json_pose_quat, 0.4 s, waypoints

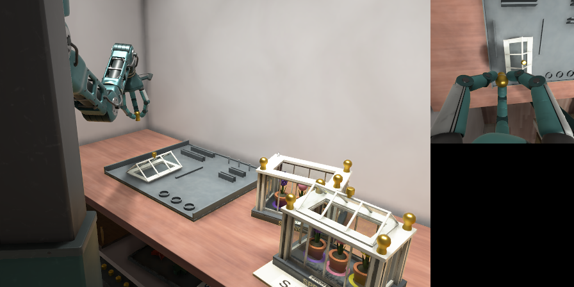R 668 -111 218, 3 -17 -99, -98 -18 0, 19, tips 0 -19 152, 15 9 152, -15 9 152. Base. Camera -649 -270 573, 94 -10 -34, -10 -100 2
{"arm": {"position": [0.668, -0.111, 0.218], "rotation": [0.054, 0.764, -0.640, 0.067], "gripper": 0.019, "thumb": [0.000, -0.019, 0.152], "index": [0.015, 0.009, 0.152], "middle": [-0.015, 0.009, 0.152]}, "base": [0.000, 0.000, 0.000]}

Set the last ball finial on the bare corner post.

{"arm": {"position": [0.668, -0.111, 0.219], "gripper": 0.004, "thumb": [0.000, -0.009, 0.148], "index": [0.005, 0.001, 0.147], "middle": [-0.005, 0.002, 0.147]}, "base": [0.000, 0.000, -0.038]}
